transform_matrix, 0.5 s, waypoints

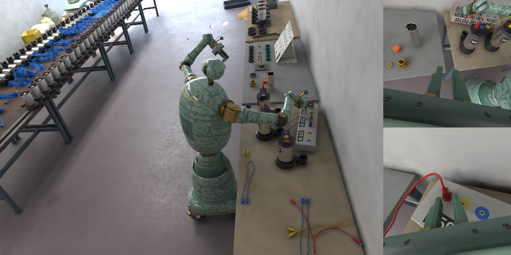R 757 -237 85, 78 -13 -61, -16 -99 1, 20. L 450 338 387, 37 -59 -72, -84 -54 1, 19. Base. Camera -678 -1521 1428, 29 74 -61, 87 -47 -17
right matrix: 0.604 -0.163 0.780 0.757 -0.095 -0.987 -0.133 -0.237 0.792 0.006 -0.611 0.085; gripper: 0.020
left matrix: 0.389 -0.843 0.371 0.450 -0.603 -0.538 -0.589 0.338 0.697 0.006 -0.718 0.387; gripper: 0.019
base: 0.000 0.000 0.000

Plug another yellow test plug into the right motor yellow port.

right matrix: 0.822 -0.231 0.520 0.711 -0.193 -0.973 -0.128 -0.244 0.535 0.005 -0.845 0.163
left matrix: 0.389 -0.843 0.372 0.450 -0.603 -0.538 -0.589 0.338 0.697 0.005 -0.717 0.388
